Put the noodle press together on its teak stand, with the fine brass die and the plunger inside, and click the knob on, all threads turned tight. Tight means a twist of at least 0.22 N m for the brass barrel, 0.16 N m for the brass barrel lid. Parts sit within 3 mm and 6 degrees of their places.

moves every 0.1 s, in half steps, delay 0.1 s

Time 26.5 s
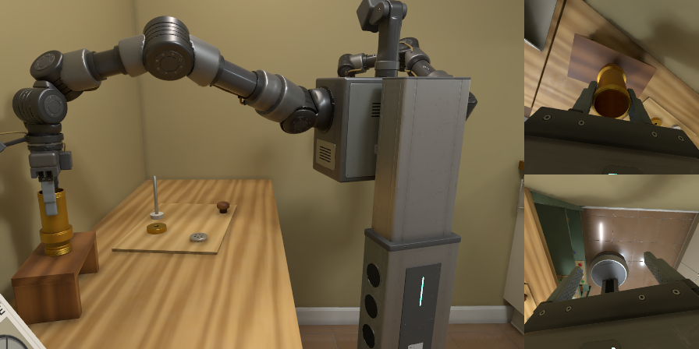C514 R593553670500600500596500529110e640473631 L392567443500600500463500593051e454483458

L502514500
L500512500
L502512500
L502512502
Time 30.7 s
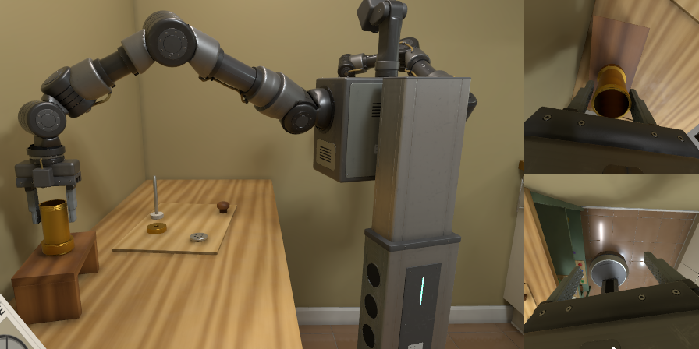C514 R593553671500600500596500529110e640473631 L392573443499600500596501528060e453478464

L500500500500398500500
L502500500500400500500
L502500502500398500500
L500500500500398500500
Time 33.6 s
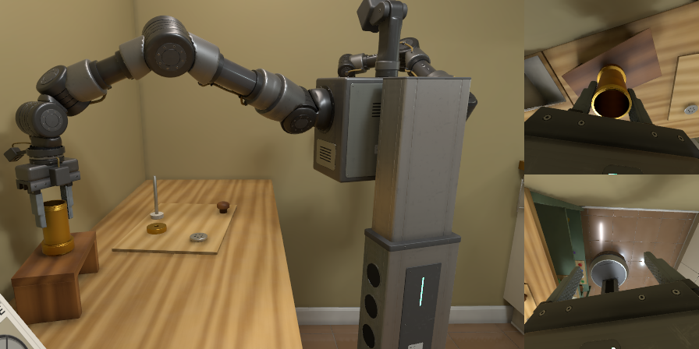C514 R593553671500600500596500529110e640473631 L392573443500600500553500585052e453481461

L500500500500600500500
L500500500500602500500
L500500500500602500500
L502500500498602500500
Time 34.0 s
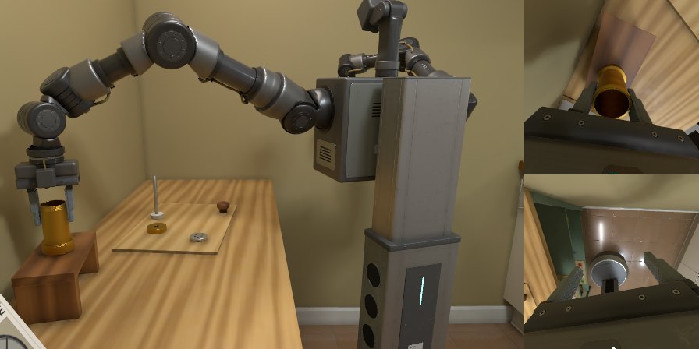C514 R593553670500600500596500529110e640473631 L392573443500600500596500526052e453478464

L502500500498602500500
L502500500498602500500
L500500500498604500500
L502500500500602500500
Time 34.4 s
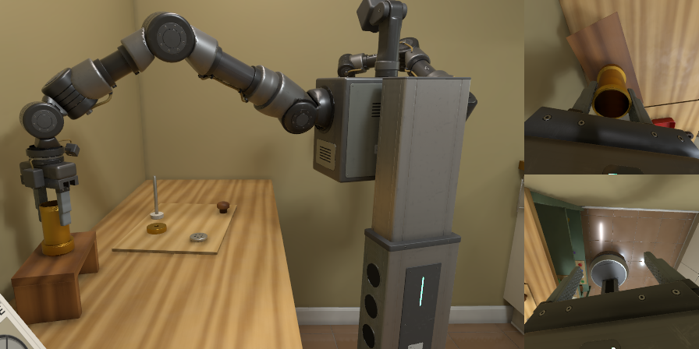C514 R593553670500600500596500529110e640473631 L392573443500600500589500454052e452476468

L502500502500596500500
L502500502500560500500
L502500500500522500500
hold
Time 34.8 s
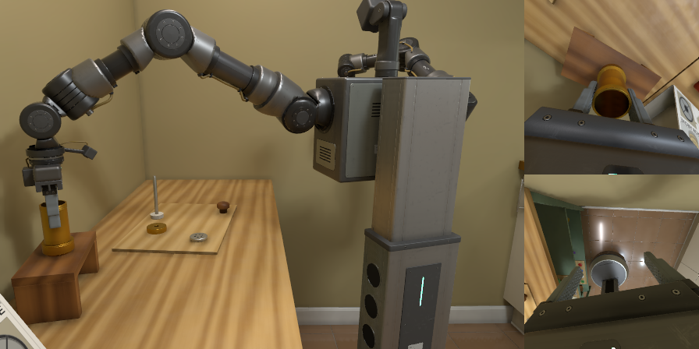C514 R593553670500600500596500529110e640473631 L392574443500600500545500411052e450475472

hold
L502500500500498500510
L502500500500498500508
hold
hold
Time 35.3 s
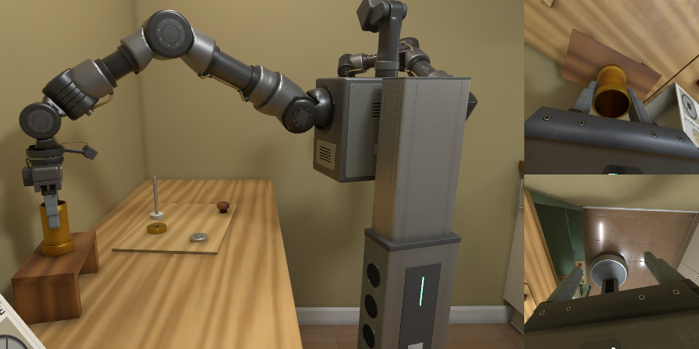C514 R593553671500600500596500529110e640473631 L392574443500600500543500410054e450475472

L500498500500494502500
L500498500500460502500
L500500500500420500500
L500500500500400500500e504502489
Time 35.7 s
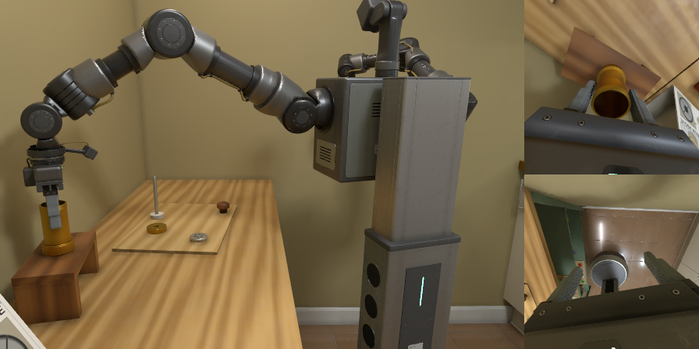C514 R593553671500600500596500529110e640473631 L393574443500600500553500415060e451475471

L500498500500398500500
L500498500500398500500
L500500500500398500500
L500500500500398500500
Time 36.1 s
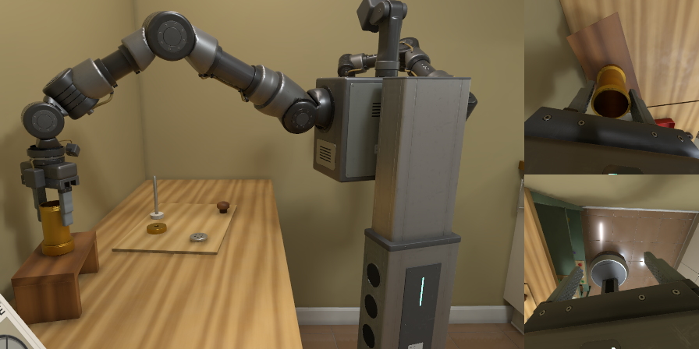C514 R593553671500600500596500529110e640473631 L392574443500600500596501473060e452475468

L500500500500398498500
L500500500500398498500
L500500500500398500500
L502500500500398500500
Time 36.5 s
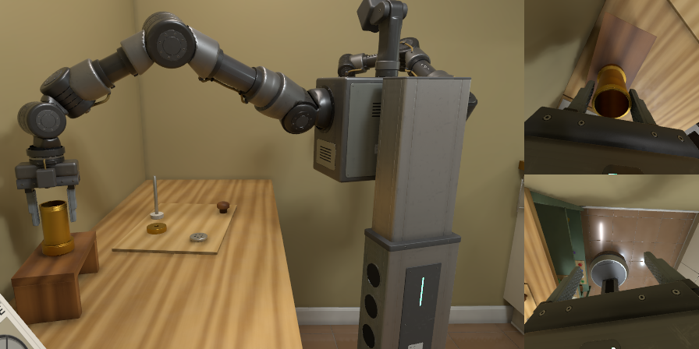C514 R593553670500600500596500529110e640473631 L392574443500600500590500544060e453478464

L502498500500398500500
L500500500500398500500
L500500500500398500500
L500500500500398500500
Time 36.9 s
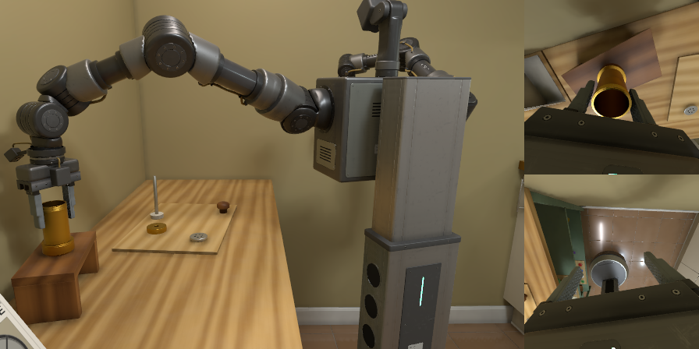C514 R593553670500600500596500529110e640473631 L393573443500600500536500593060e454482459

L500500500500398500500
L500500502500398500500
L500500502500404500500
L502500500500438500500
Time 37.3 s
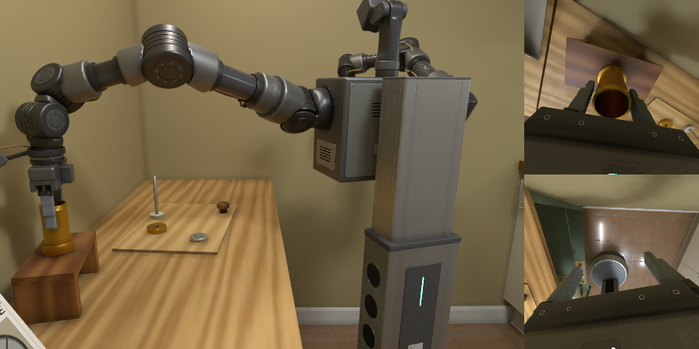C514 R593553670500600500596500529110e640473631 L392574443499600500464500593060e454488456

hold
hold
L500498500500500500460
L500498500500500500460
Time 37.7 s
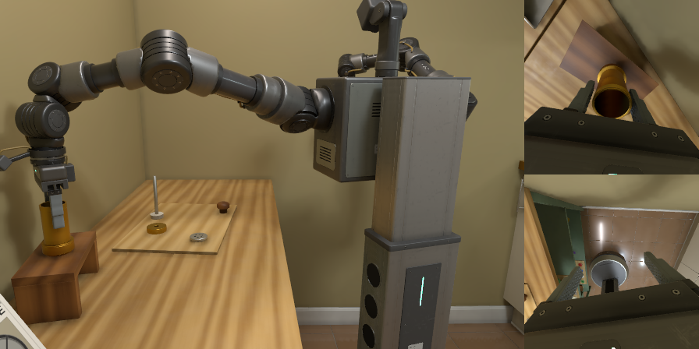C514 R593553670500600500596500529110e640473631 L393574443500600500440500580060e453490455

L500500500500500500460
L500500500500500500490
L500500500500508500490
L500500500500542500490e500484508
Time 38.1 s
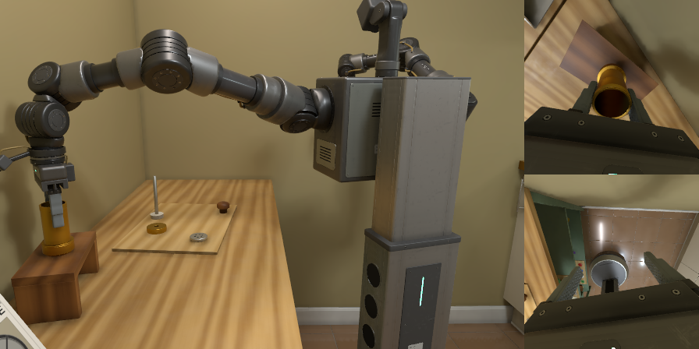C514 R593553671500600500596500529110e640473631 L393573443500600500439500579052e453490455

L500500500500580500500
L500500500500598500500
L500500500500602500500
L500500500500602500500
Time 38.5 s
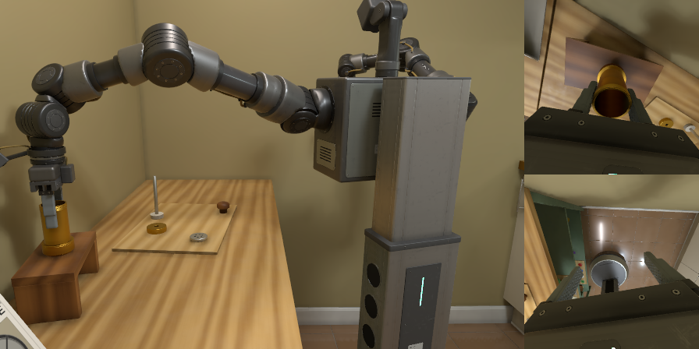C514 R593553671500600500596500529110e640473631 L393574443500600500482500598052e454486457

L500500500500602500500
L500500500500602500500
L500500500500602500500
L500500500498602500500
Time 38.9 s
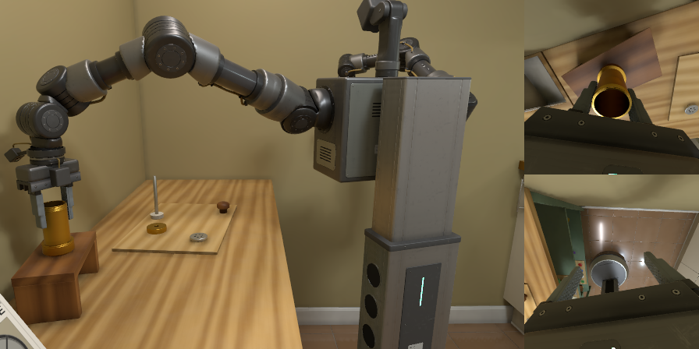C514 R593553670500600500596500529110e640473631 L393574443500600500553500585052e454482460

L500500500498602500500
L500500502498602500500
L500500502498602500500e491482528
L500500502498602500500
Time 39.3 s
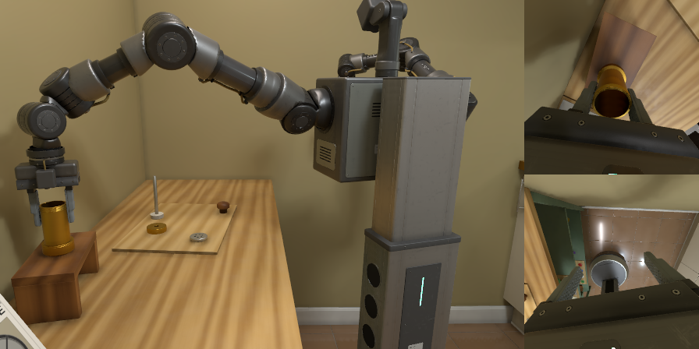C514 R593553670500600500596500529110e640473631 L392574443500600501597500526052e453478464

L500500502498604500500
L500500502498602500500
L502500502498600500500
L502500502498602500500
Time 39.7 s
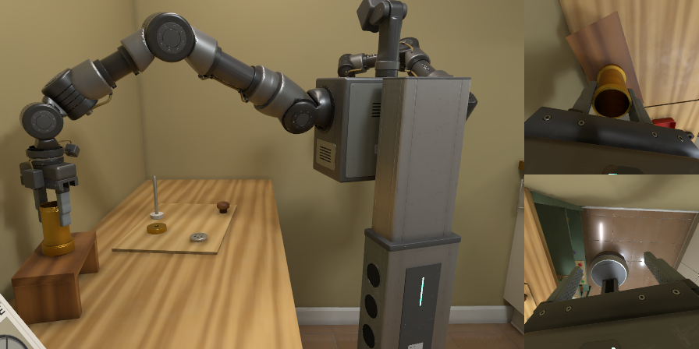C514 R593553670500600500596500529110e640473631 L392574443500600500589500454052e451476469

L502500502500596500500
L500500502500562500500
L500500500
hold
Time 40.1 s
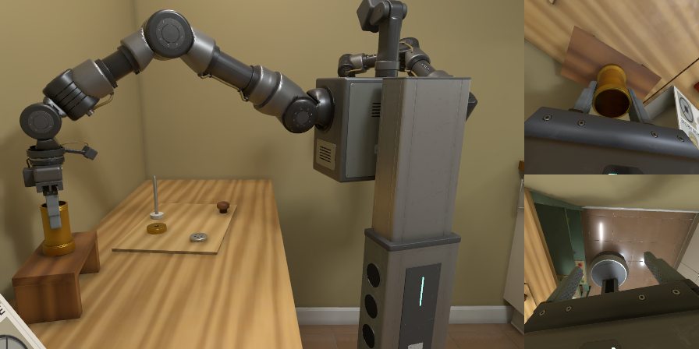C514 R593553671500600500596500529110e640473631 L392574443500600500545500411052e450475472

hold
hold
hold
L500502498
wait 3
L500502498500500500510
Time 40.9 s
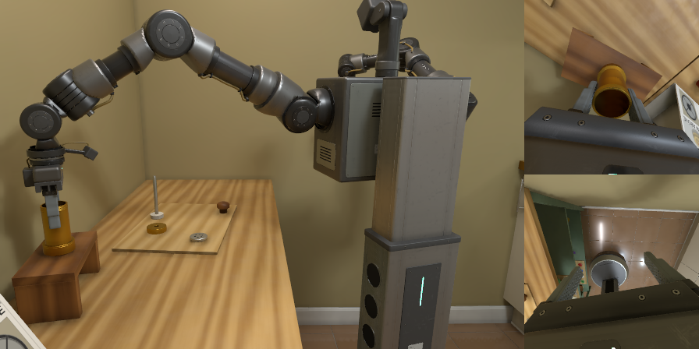C514 R593553671500600500596500529110e640473631 L392574443500600500544500410052e450475472

L500502498500500500508
hold
L500500500
L500498502500494500500
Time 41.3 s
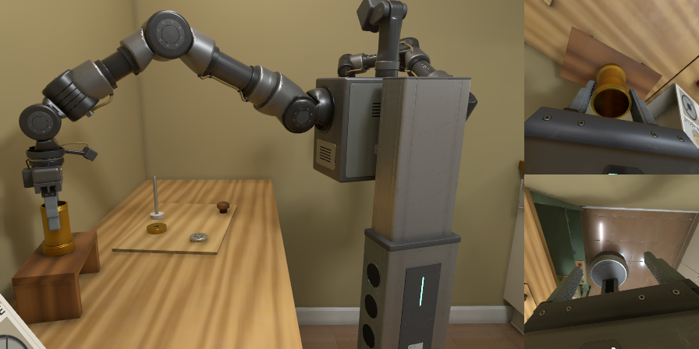C514 R593553670500600500596500529110e640473631 L392574443500600500544500410060e450476472

L500498502500460500500
L500500500500422500500
L500500500500402500500
L502500498500396500500
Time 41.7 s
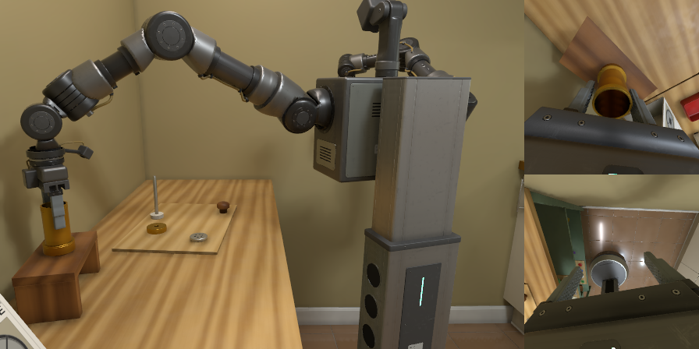C514 R593553671500600500596500529110e640473631 L392574443500600500573500432060e450476471

L502498500498396500500
L500498500498398500500
L500498500500400500500
L500500500500398500500
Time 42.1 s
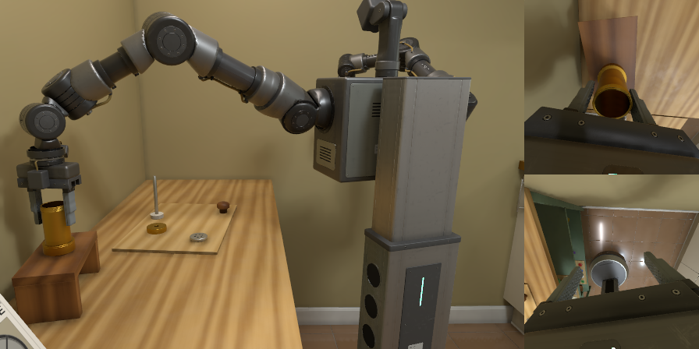C514 R593553671500600500596500529110e640473631 L392574443500600500600500500060e452477466

L500500500500398500500
L500500500500398500500e502512487
L500500500500400500500
L502500500500398500500
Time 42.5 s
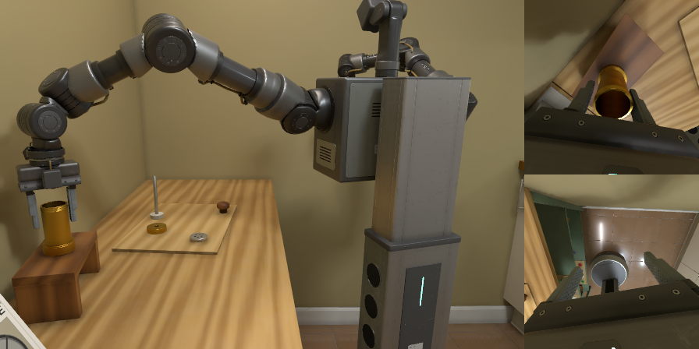C514 R593553670500600500596500529110e640473631 L392574443500600500574500567060e453480462

L500500500500398500500
L500500500500398500500
L500500500500398500500
L500500500500396500500
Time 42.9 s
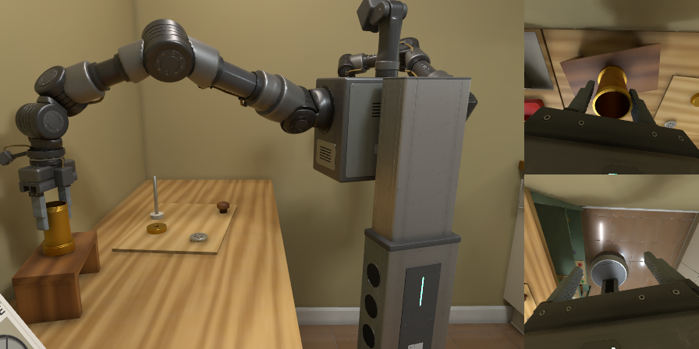C514 R593553670500600500596500529110e640473631 L392574443500600500509500600060e454484459

L500500502500398500500
L502500502500406500500
L502500500500440500500
L500500500500476500500
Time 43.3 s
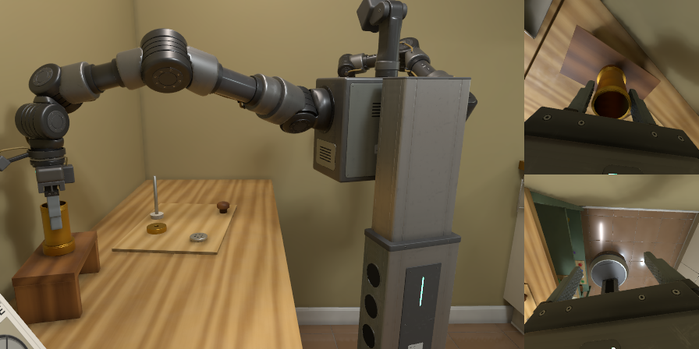C514 R593553671500600500596500529110e640473631 L392574443500600500443500582060e453489456

hold
L500498500500500500460
L502498500500502500460
L502500500500502500460
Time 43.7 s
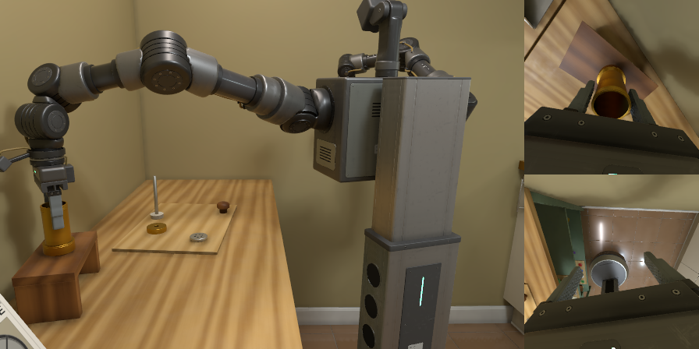C514 R593553671500600500596500529110e640473631 L392574443500600500439500579056e453490456

L500500500500500500460
L500500500500508500490
L500500500500546500490
L500500500500588500490e502472512
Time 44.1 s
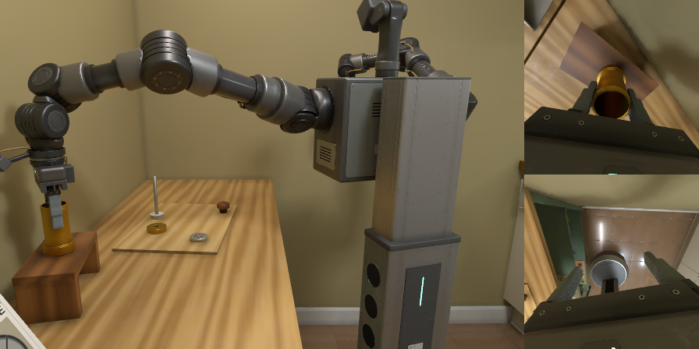C514 R593553671500600500596500529110e640473631 L392574443500600500444500583052e453490456

L500500500500608500500
L502500498500614500500
L502500498500614500500
L502500498500614500500
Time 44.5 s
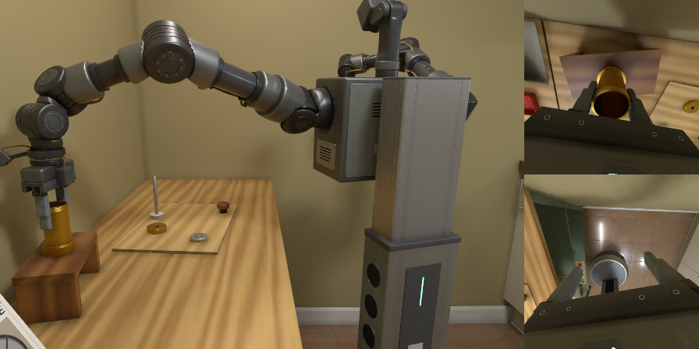C514 R593554671500600500596500529110e640473631 L392574443500600500518500598052e453485458

L500502498500614500500
L500502498500614500500
L499502496498614500500
L499504496498616500500
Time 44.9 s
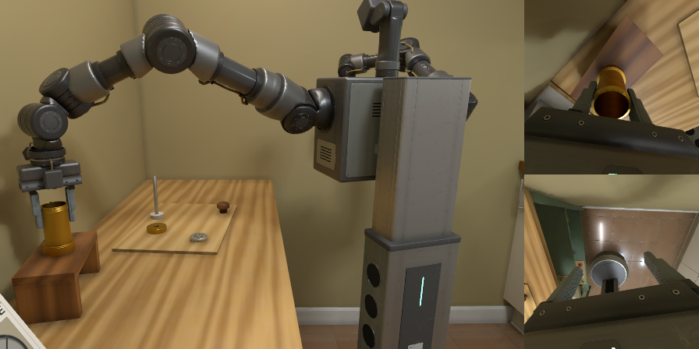C514 R593554671500600500596500529110e640473631 L392574444500600501584500554052e453480462

L499504496498616500500
L499504496498616500500
L497504494498614500500
L497506494498608500500
